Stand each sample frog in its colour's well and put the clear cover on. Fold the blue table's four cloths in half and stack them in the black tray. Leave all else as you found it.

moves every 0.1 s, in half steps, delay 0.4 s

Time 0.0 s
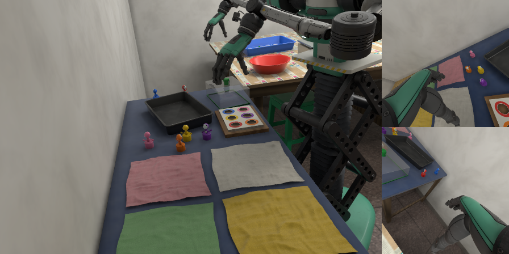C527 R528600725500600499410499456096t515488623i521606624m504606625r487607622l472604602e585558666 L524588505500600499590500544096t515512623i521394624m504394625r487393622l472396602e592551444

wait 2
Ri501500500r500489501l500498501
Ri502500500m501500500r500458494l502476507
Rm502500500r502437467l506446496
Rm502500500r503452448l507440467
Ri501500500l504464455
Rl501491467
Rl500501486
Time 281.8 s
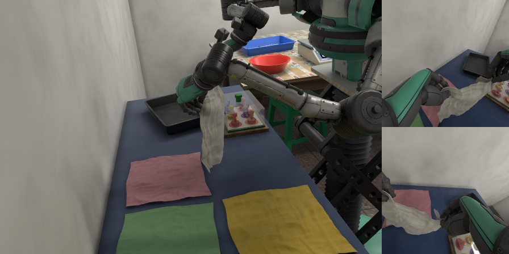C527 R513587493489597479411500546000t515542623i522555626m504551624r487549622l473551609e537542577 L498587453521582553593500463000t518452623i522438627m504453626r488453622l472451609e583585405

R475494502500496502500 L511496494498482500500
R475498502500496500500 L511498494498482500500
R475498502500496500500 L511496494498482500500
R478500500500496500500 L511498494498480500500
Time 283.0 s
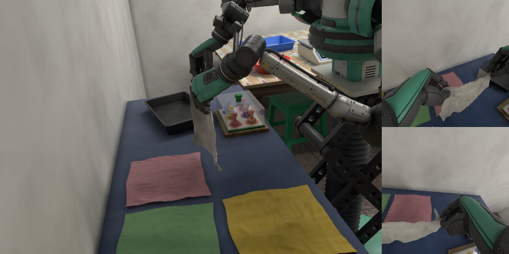C527 R500585494491597478408500539000t515542623i522555626m504551624r487549622l473551609e538540580 L503585450501584555600500499000t518452623i522438627m504453626r488453622l472451609e596588399

L500500500
hold
hold
hold
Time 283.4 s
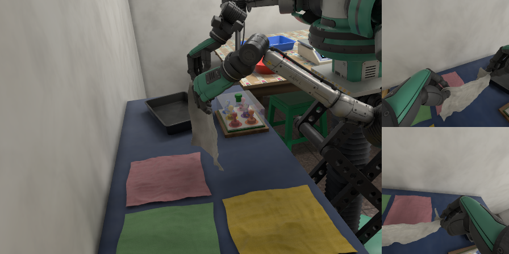C527 R498585494491597478407500538000t515542623i522555626m504551624r487549622l473551609e538540580 L503585449499584554600500503000t518452623i522438627m504453626r488453622l472451609e597588399

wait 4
R506506501 L506504499500498500500
R512512502 L512512500
R522520504e502504502 L520520501
R530526503e503506509 L528528505
R536534504e503512507 L536536504498500502500
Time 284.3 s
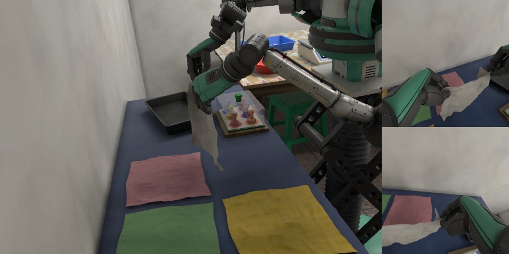C527 R498585494491597478407500538000t515542623i522555626m504551624r487549622l473551609e538540580 L503586449499584554600500503000t518452623i522438627m504453626r488453622l472451609e597588399

R542542505e503518507 L540542505
R544546506e503522507 L544544506496500499500
R546546506e503524507 L544544506
R544546504500498498500e502520500 L544544506496500499500
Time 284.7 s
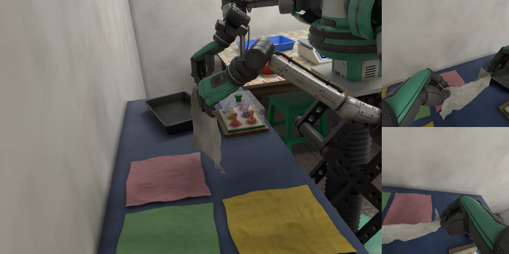C527 R502588494491597478407500538000t515542623i522555626m504551624r487549622l473551609e539541581 L507589450498584554600500503000t518452623i522438627m504453626r488453622l472451609e602589398

R544546504 L544544506496500499500
R544546504 L544544506494500499500
R546546506502498500500 L546546506
R546544506 L544544506496500499500
